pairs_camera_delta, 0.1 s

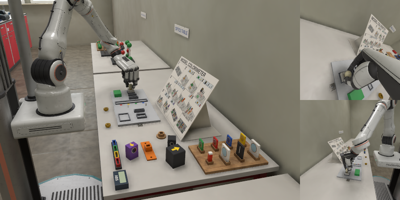R -119 -93 1548, 1 92 40, 85 20 -48, 10, tips 22 44 177, 23 87 178, 9 63 99, -14 59 88, -31 58 79. Base. Camera 592, -1 -92 -40

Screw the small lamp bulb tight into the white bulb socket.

position x=+0 y=+0 z=+1 rotation rx=+0.1 ry=+0.0 rz=+0.0 grip=+6 thumb thumb_x=+1 thumb_y=-4 thumb_z=-1 index index_x=+0 index_y=+5 index_z=+0 middle middle_x=+0 middle_y=+0 middle_z=-1 ring ring_x=+0 ring_y=+0 ring_z=+0 little little_x=+0 little_y=+0 little_z=-1
